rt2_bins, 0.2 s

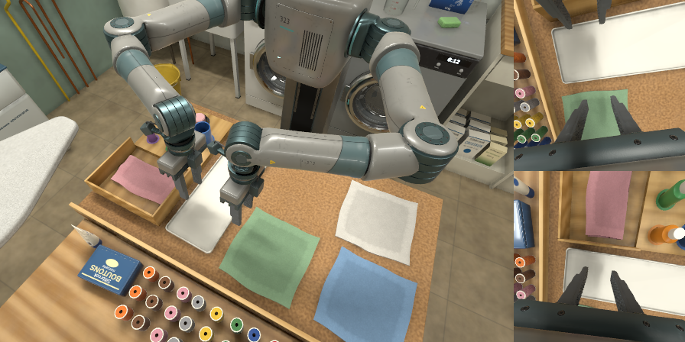R 666 -44 906, 8 0 -100, -100 -6 -8, 50. L 654 122 907, 8 0 -100, -99 -6 -8, 50. Base. Camera 921 319 1585, -49 -29 -82, -53 85 2

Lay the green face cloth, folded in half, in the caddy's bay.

0 131 163 128 127 132 128 155 132 163 128 127 132 128 155 128 128 128
